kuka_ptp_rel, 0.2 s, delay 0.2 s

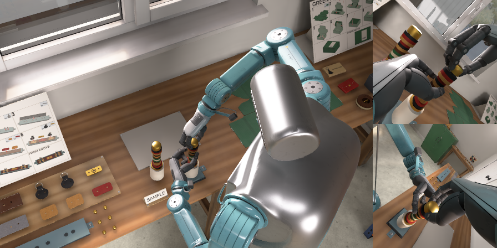R joints 76 54 -99 125 64 -41 7, 351 -112 233, 0 -1 -100, 34 94 -1, 24, tips 15 26 124, 24 65 125, 6 66 125. L joints 2 5 -36 80 117 -28 -29, 351 -108 171, -13 -99 -4, -99 13 0, 12, tips 15 -29 124, 15 -66 125, 6 -45 63. Torso joints 421. Base. Camera -52 675 1558, 29 -51 -81, -84 -54 4

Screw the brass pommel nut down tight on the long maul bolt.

R: PTP_REL {A1 -2.60, A2 -0.59, A3 1.97, A4 1.74, A5 -5.49, A6 -4.73, A7 8.49}
R: GRIP(9.4)
R: SET_thumb({thumb_x -0.8, thumb_y -2.1, thumb_z 0.1})
R: SET_index({index_x 0.4, index_y 1.5, index_z 0.0})
R: SET_middle({middle_x 0.8, middle_y 1.8, middle_z 0.9})
L: PTP_REL {A1 -0.02, A2 -0.01, A3 -0.04, A4 0.04, A5 -0.04, A6 0.06, A7 0.01}
L: GRIP(0.0)
